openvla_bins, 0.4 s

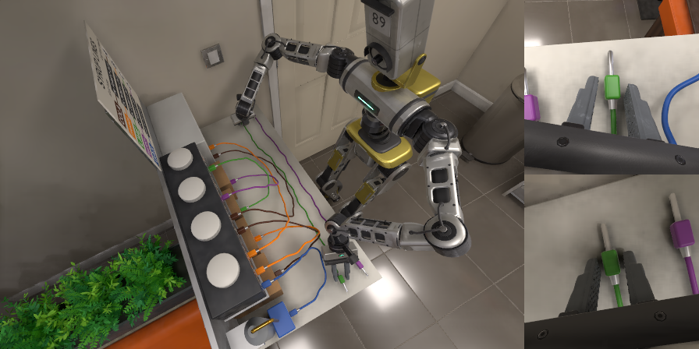R -107 -280 1307, -11 7 99, 90 -42 14, 27. L 278 358 866, 17 93 31, -99 17 3, 30. Base. Camera 1821, -12 -51 -85

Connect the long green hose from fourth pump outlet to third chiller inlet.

129 128 128 128 128 128 0 128 128 128 128 128 128 0 128 128 128
